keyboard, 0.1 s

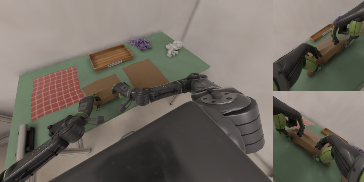R -129 505 291, -42 89 16, -62 -41 67, 22, tips 15 28 125, 24 65 126, 7 65 125, -10 40 66, -21 39 60. L -232 508 233, 10 90 43, 21 40 -89, 20, tips 15 -30 124, 24 -65 125, 6 -66 126, -9 -40 65, -21 -40 58. Base. Head -28 58. Camera 1389, 0 85 53, 100 0 0

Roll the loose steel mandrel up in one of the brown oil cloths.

R> x2 L> x2
